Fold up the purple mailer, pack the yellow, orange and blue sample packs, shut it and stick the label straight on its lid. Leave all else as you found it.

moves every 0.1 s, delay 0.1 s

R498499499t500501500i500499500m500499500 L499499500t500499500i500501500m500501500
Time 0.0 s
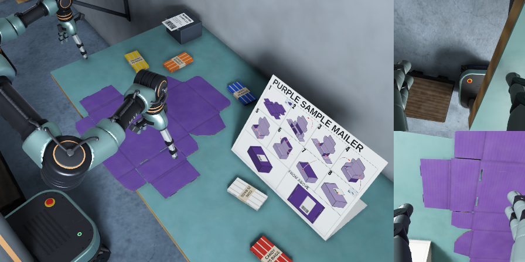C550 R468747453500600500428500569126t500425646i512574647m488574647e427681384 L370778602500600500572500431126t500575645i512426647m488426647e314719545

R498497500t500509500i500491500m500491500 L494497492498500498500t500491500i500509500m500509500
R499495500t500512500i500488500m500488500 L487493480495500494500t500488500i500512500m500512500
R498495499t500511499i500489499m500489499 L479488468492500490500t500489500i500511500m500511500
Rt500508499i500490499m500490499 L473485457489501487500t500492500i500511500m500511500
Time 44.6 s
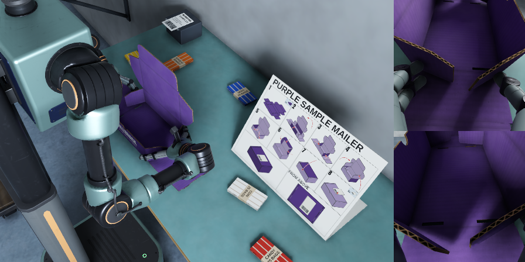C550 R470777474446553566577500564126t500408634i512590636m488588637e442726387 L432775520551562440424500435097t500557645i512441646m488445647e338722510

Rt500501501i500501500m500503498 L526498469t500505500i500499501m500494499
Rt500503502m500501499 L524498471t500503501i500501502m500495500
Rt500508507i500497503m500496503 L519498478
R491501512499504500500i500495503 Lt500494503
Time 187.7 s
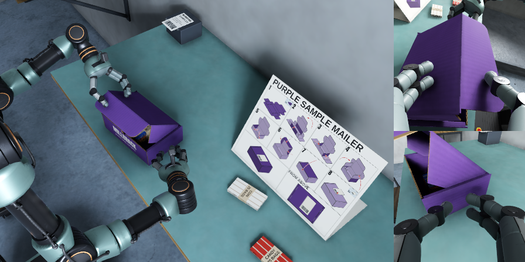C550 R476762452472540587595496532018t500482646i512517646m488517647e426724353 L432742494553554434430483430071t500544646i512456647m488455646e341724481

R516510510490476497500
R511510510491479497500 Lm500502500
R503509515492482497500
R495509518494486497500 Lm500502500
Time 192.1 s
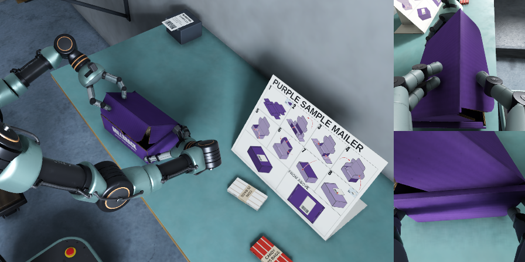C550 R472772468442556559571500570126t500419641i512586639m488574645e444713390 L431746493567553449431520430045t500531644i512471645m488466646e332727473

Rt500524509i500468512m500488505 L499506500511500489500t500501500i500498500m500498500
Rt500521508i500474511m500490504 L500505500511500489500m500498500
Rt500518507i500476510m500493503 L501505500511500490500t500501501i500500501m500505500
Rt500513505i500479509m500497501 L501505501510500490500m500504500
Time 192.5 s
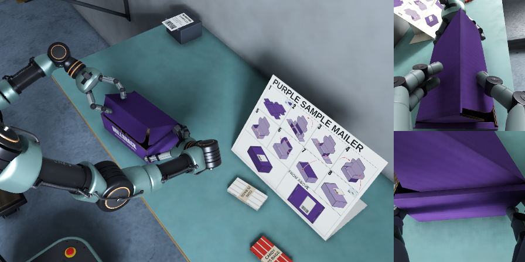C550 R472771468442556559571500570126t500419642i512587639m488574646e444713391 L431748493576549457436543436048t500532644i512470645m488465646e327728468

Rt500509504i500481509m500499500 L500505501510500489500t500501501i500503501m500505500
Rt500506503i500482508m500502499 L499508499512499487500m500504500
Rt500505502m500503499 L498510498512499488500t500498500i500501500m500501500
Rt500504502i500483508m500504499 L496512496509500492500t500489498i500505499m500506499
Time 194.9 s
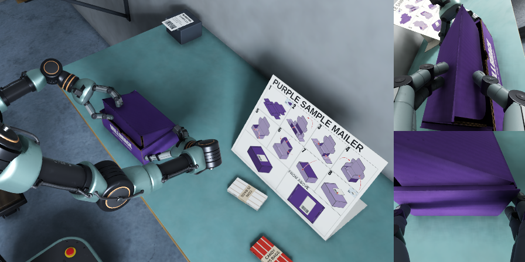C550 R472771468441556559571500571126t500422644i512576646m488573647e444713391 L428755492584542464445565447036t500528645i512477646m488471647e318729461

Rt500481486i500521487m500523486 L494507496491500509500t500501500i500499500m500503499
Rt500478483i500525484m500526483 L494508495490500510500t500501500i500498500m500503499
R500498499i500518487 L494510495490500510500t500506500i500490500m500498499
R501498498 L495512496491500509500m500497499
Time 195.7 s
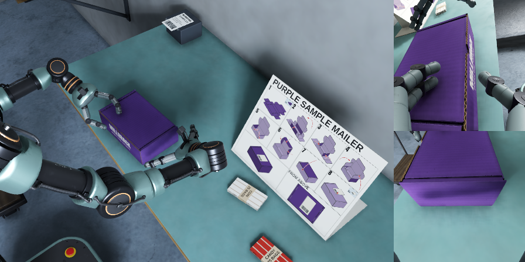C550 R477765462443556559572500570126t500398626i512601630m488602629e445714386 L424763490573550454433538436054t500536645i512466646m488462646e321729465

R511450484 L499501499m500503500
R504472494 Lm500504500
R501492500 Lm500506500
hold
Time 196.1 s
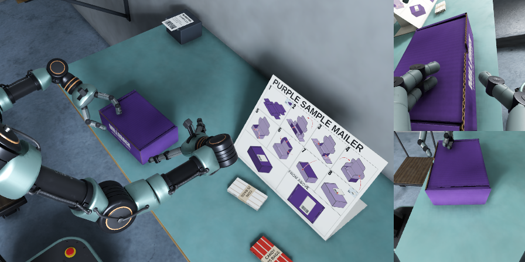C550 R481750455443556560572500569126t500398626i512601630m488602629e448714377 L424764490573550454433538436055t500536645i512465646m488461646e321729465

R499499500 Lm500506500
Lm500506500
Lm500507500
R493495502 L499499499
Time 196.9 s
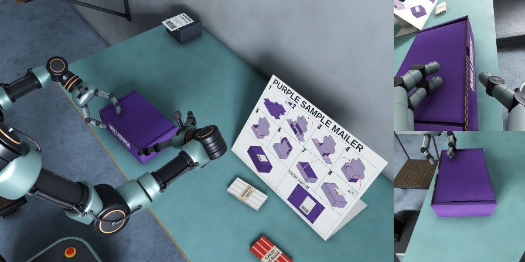C550 R473745459443556560572500569126t500398626i512601630m488602629e443717377 L424761490573551454433538436051t500536645i512465646m488469647e321729465

R499499499501499500500 L492462509m500496500
L489462511
L493478507
hold
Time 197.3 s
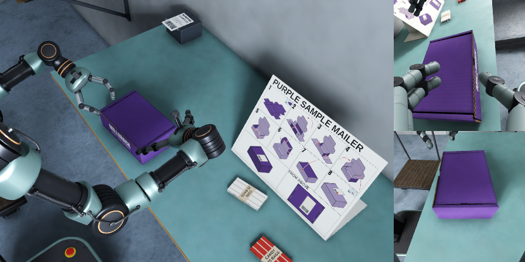C550 R472744459442556560572499570126t500398626i512601630m488602629e442718377 L421747493573551454433538436053t500536645i512465646m488466647e317728471

L499498499
hold
B502500499
B510500498
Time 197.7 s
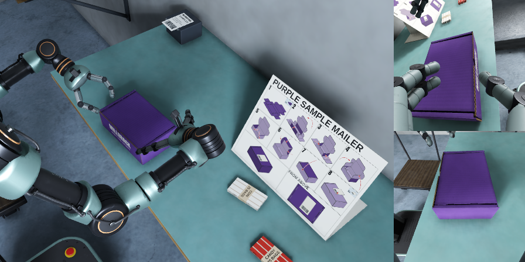C550 R472744459443556560572499570126t500398626i512601630m488602629e442718377 L421746494573551454433538436053t500536645i512465646m488466647e317727472

B523500495
B536499492
R504502504499500500500 B546499490
B553499488
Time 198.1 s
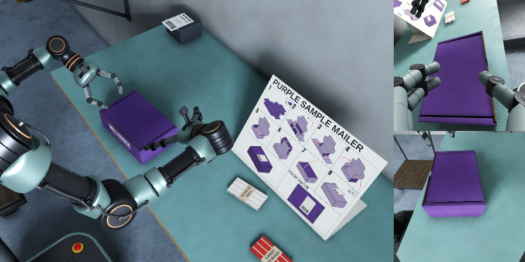C550 R481744463444556561573499568126t500398626i512601630m488602629e448718381 L430746499572550452432538437053t500536645i512465646m488466647e324727478

B556499487
B554499488
B548499490
B540499491
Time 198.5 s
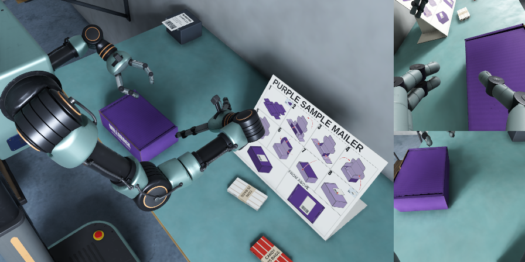C550 R504745475446556563576500565126t500398626i512601630m488602629e466718393 L455747512570551449429537440053t500536645i512465646m488465647e346727494

B530499493
B517500496
hold
hold
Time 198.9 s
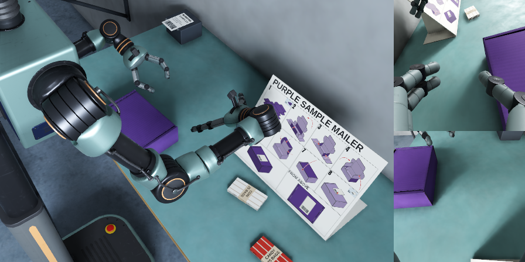C550 R514745479447556563577500564126t500398626i512601630m488602629e476718399 L465747517569551448428537441053t500536645i512465646m488465647e358727502

L494499513504498499500t500498500i500502500m500502500 B500500500
L495501531509495498500t500489500i500510500m500511500
L496504547512493498500t500488500i500511500m500512500
L494505555514492498500t500489500i500511500m500511500
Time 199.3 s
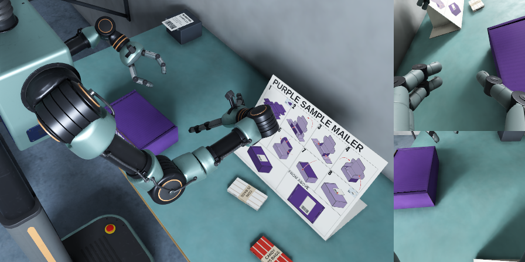C550 R512744478447556564577499564126t500398626i512601630m488602629e477718399 L462747526572554456432544441042t500530645i512471646m488471647e355726507

L491503558516491497500t500494498i500505499m500505499
L489502557517491496500t500498500i500502500m500503500
L489502554516491496500t500495499i500503500m500504499
L490504556516491497500t500487496i500509498m500510497
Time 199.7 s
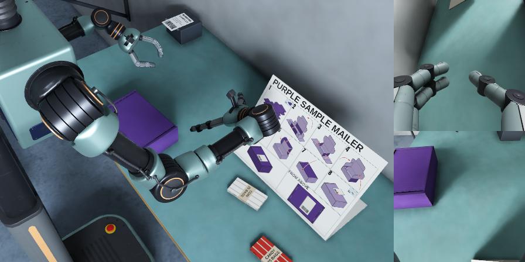C550 R513744479447556564577499564126t500398626i512601630m488602629e477718399 L459749552579558479441560446027t500522645i512478646m488479646e347720519

L492504556516491497500t500499500i500501500m500501500
L492504558516491497500t500505502i500498501m500497501
L491504557516491497500
L491504556516491497500m500497501
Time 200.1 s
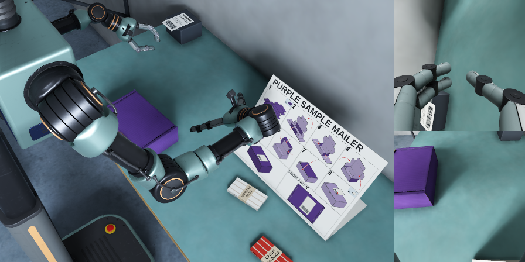C550 R513744479447556564577499564126t500398626i512601630m488602629e477718399 L456751578583556503451574455022t500520645i512480646m488481646e344715527

L491504556517491497500
L491504554516491497500
L493503546513492498500
L495503535511494498500
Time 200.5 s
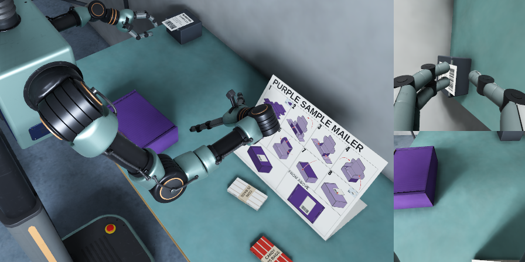C550 R513744479447556564577499564126t500398626i512601630m488602629e477718399 L452753603583549526459586468025t500522646i512479646m488479646e346713532

L497501519506496499500
L498499504502498500500
hold
hold
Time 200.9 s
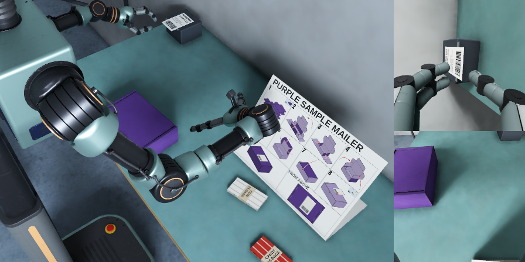C550 R513744479447556564577499564126t500398626i512601630m488602629e477718399 L451753611582546534462588473025t500522646i512479646m488479647e349713533

hold
hold
L501499499
hold
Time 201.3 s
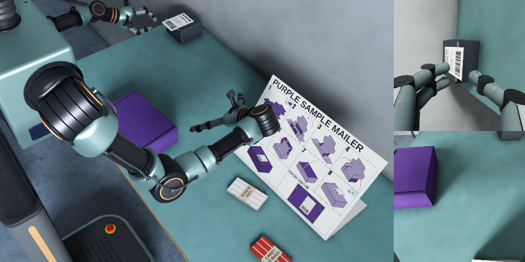C550 R513744479447556564577499564126t500398626i512601630m488602629e477718399 L451753611582546534462588473025t500522646i512479646m488479647e349713533

hold
hold
L505506502502500496500
L511514506505501492500
L515518508506501491500
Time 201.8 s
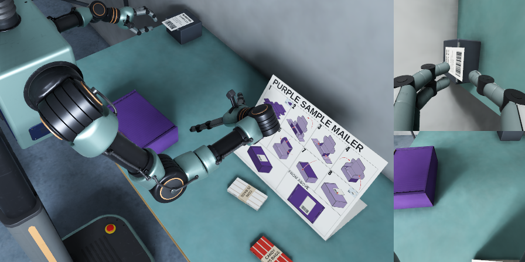C550 R513744479447556564577499564126t500398626i512601630m488602629e477718399 L452754611583544534464589474026t500522646i512479647m488479647e351714533

L515517508507500492500
L515515509507500492500
L517511511506500493500
L518506512505500494500
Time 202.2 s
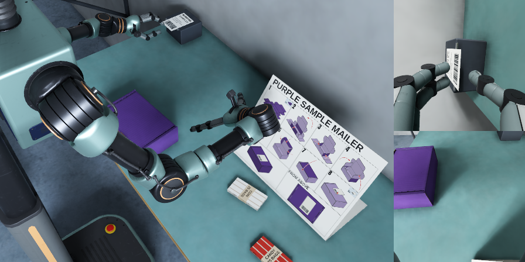C550 R513744479447556564577499564126t500398626i512601630m488602629e477718399 L459762615588529537476595482026t500522646i512479647m488479647e365715533

L516503511504500496500
L511502507502499497500
L505500502
hold
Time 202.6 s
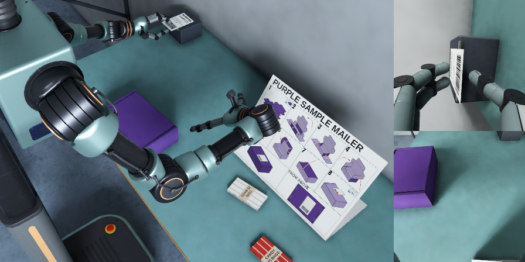C550 R513744479447556564577499564126t500398626i512601630m488602629e477718399 L466764621590520539483598487026t500522646i512479647m488479647e382709539

hold
Lt500495500i500505500m500505500
hold
Lt500495500i500505500m500505500
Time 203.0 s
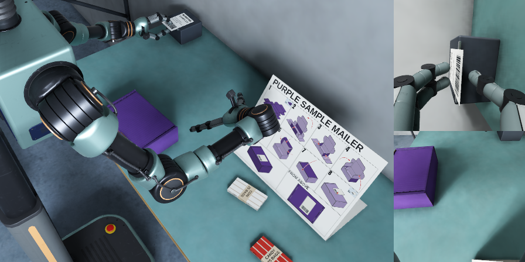C550 R513744479447556564577499564126t500398626i512601630m488602629e477718399 L466764621590520539483598487024t500521646i512480647m488480647e382709539

Lt500495500i500505500m500505500
L499498499t500495500i500505500m500505500
Lt500495500i500505500m500505500
Lt500495500i500505500m500505500
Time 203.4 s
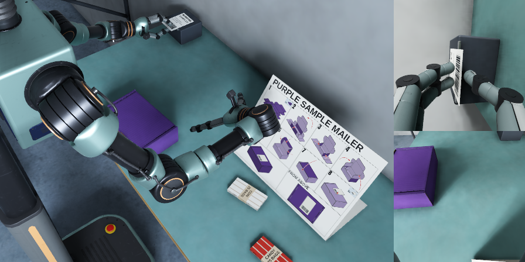C550 R513744479447556564577499564126t500398626i512601630m488602629e477718399 L466765621590520539483598487011t500514646i512486647m488486647e382708539

Lt500495500i500505500m500505500
Lt500495500i500505500m500505500
Lt500496500i500505500m500505500
Lt500497499i500502499m500503499
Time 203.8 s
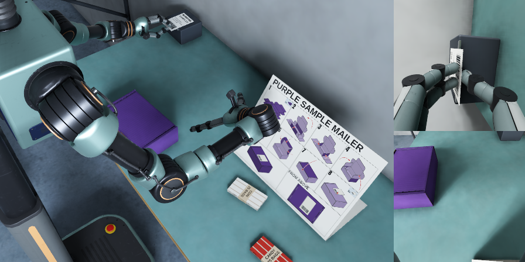C550 R513744479447556564577499564126t500398626i512601630m488602629e477718399 L466765621590520539483598487000t500508646i512492647m488491647e382708539

Lt500492496i500505497m500507497
Lt500486492i500509495m500511494
Lt500486492i500510495
Lt500486492i500511495m500513494
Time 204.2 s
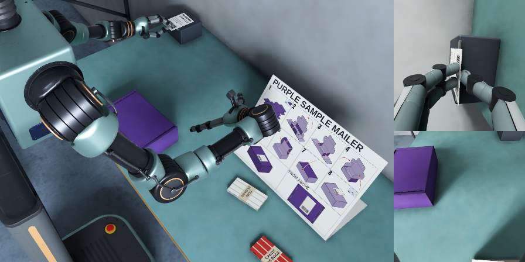C550 R513744479447556564577499564126t500398626i512601630m488602629e477718399 L466764621590520539483598488000t500507645i512493646m488492647e383708539

L498496498500501501500t500486493
L498488498499501503500
L497480497497500504500t500487494m500512495
L494471495497500504500m500511495
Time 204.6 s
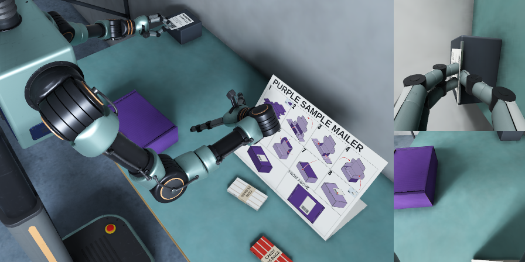C550 R513745479447556564577499564126t500398626i512601630m488602629e477718399 L467762621590523538480597486000t500506645i512493646m488493646e376712537

L492466494497500504500i500511495
L492465493497500504500
L492466493498499503500
L492471494498500502500
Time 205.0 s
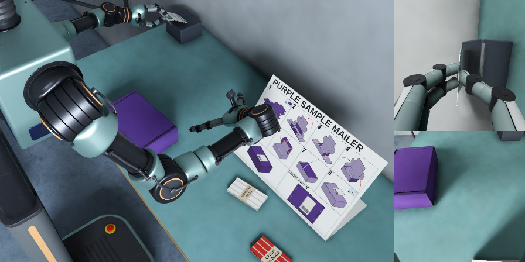C550 R513744479447556564577499564126t500398626i512601630m488602629e477718399 L464750619588530537475595482000t500506645i512493646m488493646e365714535

L494477495498500502500
L497486497
hold
hold
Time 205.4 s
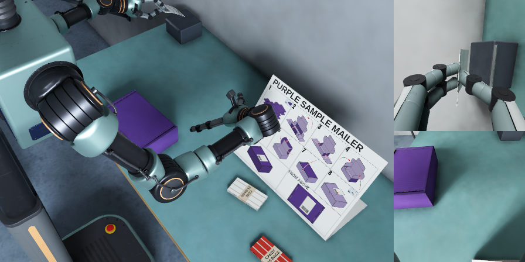C550 R513744479447556564577499564126t500398626i512601630m488602629e477718399 L461740617587534537472594480000t500506645i512493646m488493646e358712536

hold
L499499498 B497498500
B490493500
B481486500
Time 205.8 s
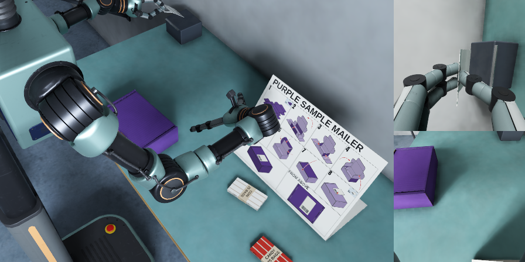C550 R513744479447556564577499564126t500398626i512601630m488602629e477718399 L461741617587534537472594480000t500506645i512493646m488493646e357712536

B473479501
B465473501
B459468501
B454465501
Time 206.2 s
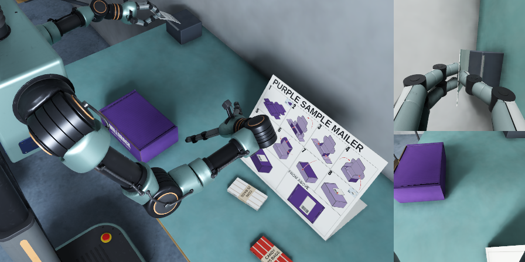C550 R509744466447557563577499564126t500398626i512601630m488602629e473718385 L457741604587534537472594480000t500506645i512493646m488493646e352713522

B450462501
B448460501
B449461501
B450462501
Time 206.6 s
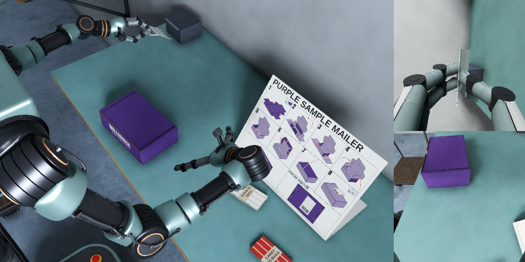C550 R501744440447556563576499565126t500398626i512601630m488602629e465718359 L449740577587533537472594480000t500506645i512493646m488493646e345713496

B452463501
B456466501
B460470501
B468476500
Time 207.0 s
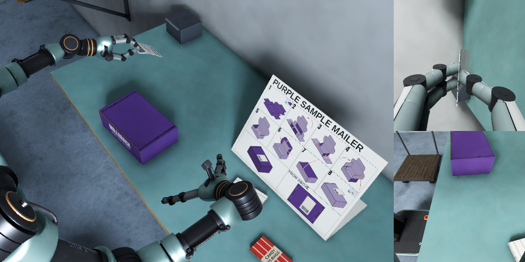C550 R494744414447556563576499565126t500398626i512601630m488602629e458718334 L441740551587533537472594480000t500506645i512493646m488493646e338713470

B476481500
B484487500
B491494500
hold
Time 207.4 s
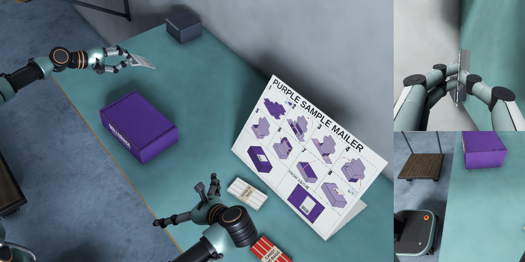C550 R490744399447556563576499565126t500398626i512601630m488602629e455718320 L437740537586533538472594480000t500506645i512493646m488493646e334713456

hold
hold
hold
hold
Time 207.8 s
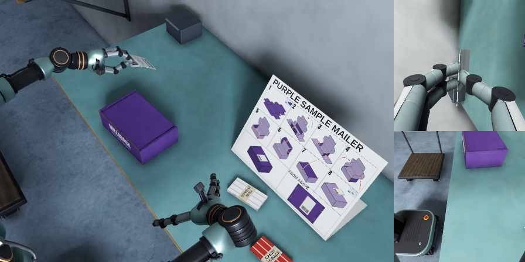C550 R490745400447556563576500565126t500398626i512601630m488602629e454718320 L437741538586534537472594480000t500506645i512493646m488493646e334713455

hold
hold
hold
hold
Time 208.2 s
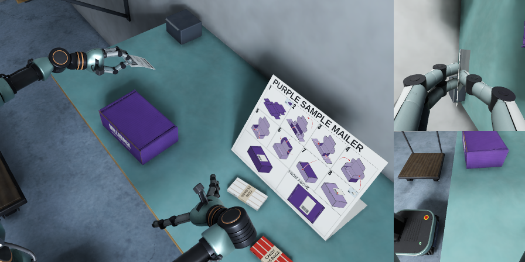C550 R490744399447556563576499565126t500398626i512601630m488602629e454718319 L437740537586533537472594480000t500506645i512493646m488493646e333713455

L501499484500499500500
L503498466500498500500
L505498451501498499500
L507498442501497499500
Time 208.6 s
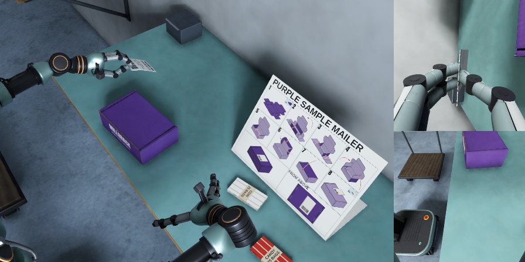C550 R490744400447556563576499565126t500398626i512601630m488602629e454718319 L437741530586534539472594479000t500506645i512493646m488493646e330715451

L508499437501497499500
L508499438501497499500
L507500439500497499500
L507499442500496499500
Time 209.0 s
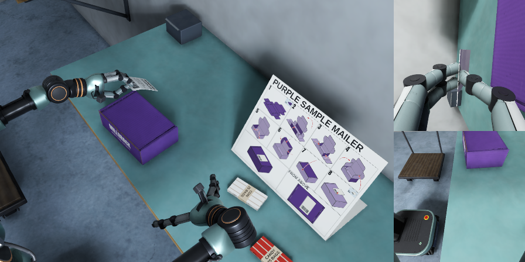C550 R490744399447556563576499565126t500398626i512601630m488602629e454718319 L441741504584532543475595479000t500506645i512493646m488493646e326723433

L505499449501497499500
L504498462501498499500
L502499479
hold
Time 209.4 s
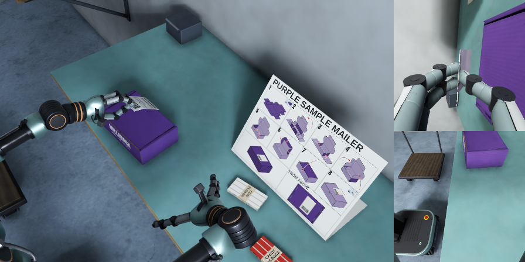C550 R490744399447556563576499565126t500398626i512601630m488602629e454718319 L444740483583530548477595479000t500506645i512493646m488493646e330728409

hold
hold
hold
hold
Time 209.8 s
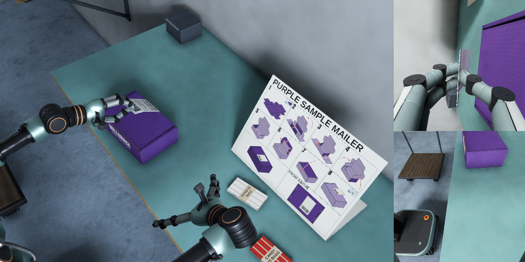C550 R490744400447556563576499565126t500398626i512601630m488602629e454718319 L444740481583531547477595479000t500506645i512493646m488493646e331728407

L498499498
hold
hold
hold
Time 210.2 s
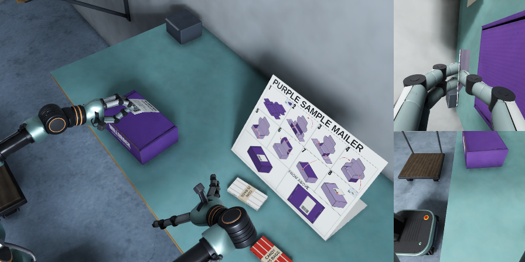C550 R490744399447556563576499565126t500398626i512601630m488602629e454718319 L444740481583530547477595479000t500506645i512493646m488493646e331728407

L499507500
L499515500500501500500
L499518500
L499517500
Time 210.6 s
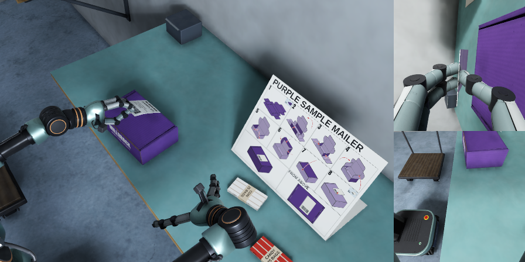C550 R490744399447556563576499565126t500398626i512601630m488602629e454718319 L444744481583531547477595479000t500506645i512493646m488493646e330728407

L498517499498500502500
L496517497497500504500
L494516496495500506500
L494515495494500507500
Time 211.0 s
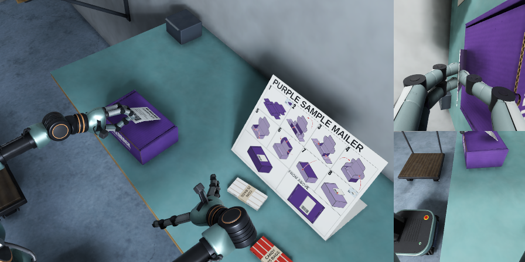C550 R490744400447556563576499565126t500398626i512601630m488602629e454718319 L443752481582534546474594477000t500506645i512493646m488493646e331728407

L496512496493500508500
L497510498493500508500
L498505499495500505500
hold
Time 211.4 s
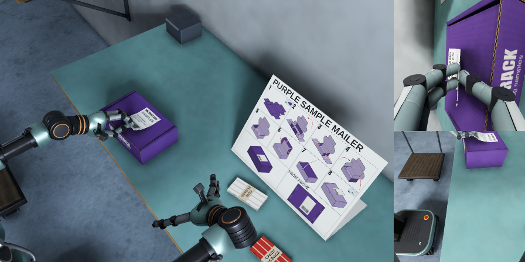C550 R490744399447556563576499565126t500398626i512601630m488602629e454718319 L441758479577548542464587468000t500506645i512493646m488493646e332728408

hold
hold
L500498500497500504500t500494497i500506497m500506497
L502497501493500508500t500499500i500501500m500501500
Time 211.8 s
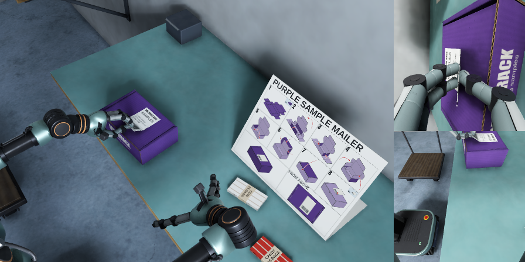C550 R490744399447556563576499565126t500398626i512601630m488602629e454718319 L441759479577550541462586466000t500506645i512493646m488493646e332728408

L502496502490500511500t500502500i500498500m500498500
L502496503490500512500t500501500i500499500m500499500
L503496503489500512500t500502500i500498500m500498500
L503497503488500513500t500500499i500500499m500499500
